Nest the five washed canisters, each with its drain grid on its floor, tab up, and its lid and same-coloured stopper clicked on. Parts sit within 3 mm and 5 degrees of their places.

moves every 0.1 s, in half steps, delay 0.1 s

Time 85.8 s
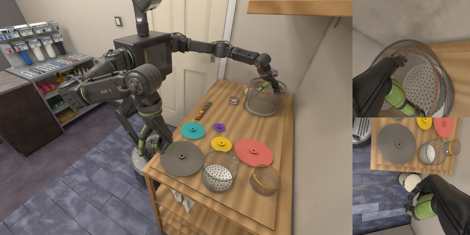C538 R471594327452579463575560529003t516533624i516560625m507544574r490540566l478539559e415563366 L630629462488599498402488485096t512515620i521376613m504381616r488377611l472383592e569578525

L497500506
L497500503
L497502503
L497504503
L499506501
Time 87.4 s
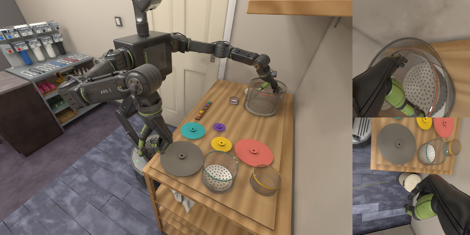C538 R471594327452579463575560529003t516533624i516560625m507544574r490540566l478539559e415563366 L630630463489599498402488485096t512516619i520379615m504386617r488379611l472384592e569579526

Lt499494503i496513507m502560461r502575460l506573491
Lt502493503i498509504r502548452l506562461
Lt504496502r501514471l503530457
Lm501502493r501502489
Lm501501495r501500495l501500493
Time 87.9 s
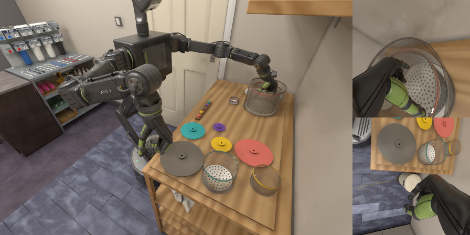C538 R471594327452579463575560529003t516533624i516560625m507544574r490540566l478539559e415563366 L630631463488599498402488485072t515512623i516394623m506455579r489460571l478461564e569579526

Lr500499497
Lr500500498l500500499
hold
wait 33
L499470501t500492502i500508502
L499440501t500483502i500518502
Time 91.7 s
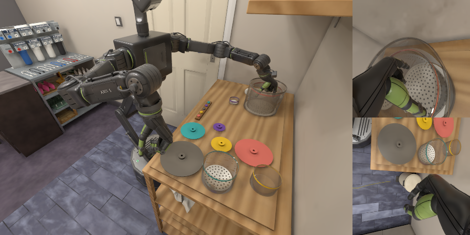C538 R471594327452579463575560529003t516533624i516560625m507544574r490540566l478539559e415563366 L630630463488599498402488485071t515511623i515395624m507456575r490460566l478461560e569579526

L497414503t500485501
L497404506500498500500t500490500i500511500
L499410510499488504500t499492499i499510499
L500430517499480510500t499489500i499511500
L501454527499472513500t500489500i500512500
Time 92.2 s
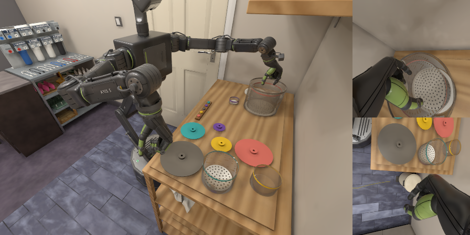C538 R471594327452579463575560529003t516533624i516560625m507544574r490540566l478539559e415563366 L630608464486599497403486479040t515492624i515418625m507456575r490460566l478461560e570571525

L501468533496468513500t500489500i500512500
L501480533494468514500t500491500i500512500
L503482534493468513500t500491500i500505500
L503484534494468511500t500491500i500505500e499482493
L501486535494468511500t501486497i502516496m500500498r500500499l501500499e499482499
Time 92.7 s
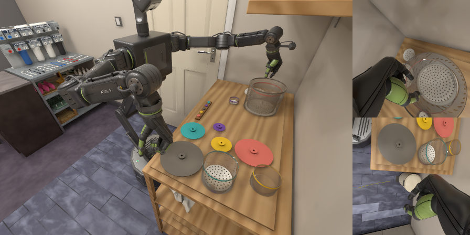C538 R471594327452579463575560529003t516533624i516560625m507544574r490540566l478539559e415563366 L630601471477596487415473454017t515476625i515433626m507456575r490460566l478461560e570566522

L500486534491468511500t500496500i500503500m499500500r500499500
L500486534491468511500t502483495i503516495m500500499r500500499
L500490537491468511500t500503501i499493502m500500501r500500501
L500486537490468510500
L500484540490468510500
